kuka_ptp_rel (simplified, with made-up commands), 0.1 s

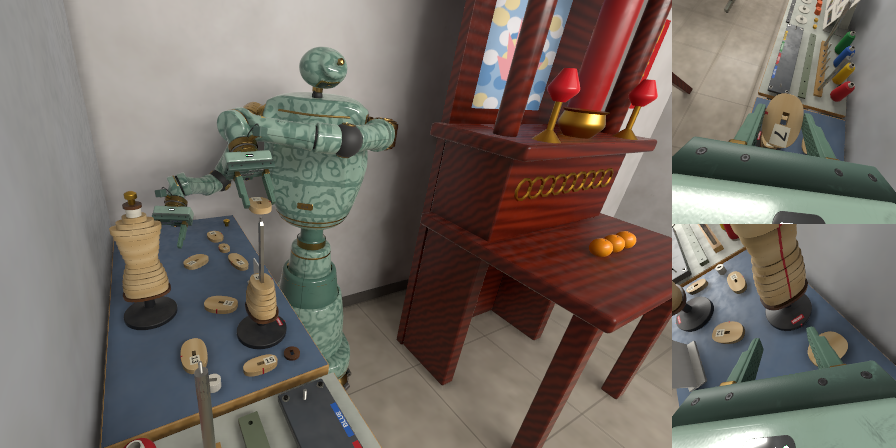R joints -8 29 13 118 62 -69 7, 452 -356 947, 74 20 -65, 26 -97 0, 62. L joints 97 -11 -84 59 100 -142 156, 584 -5 1189, 53 48 -70, 67 -74 0, 51. Torso joints 405. Base. Camera 1288 274 1485, -90 -12 -42, -17 98 8

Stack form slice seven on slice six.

R: PTP_REL {A1 0.08, A2 0.08, A3 0.02, A4 0.28, A5 0.02, A6 -0.29, A7 0.34}
L: PTP_REL {A1 0.04, A2 -0.14, A3 -0.87, A4 -0.41, A5 0.87, A6 -0.05, A7 1.18}
L: GRIP(45.3)
SET_torso({t1 -1.4})
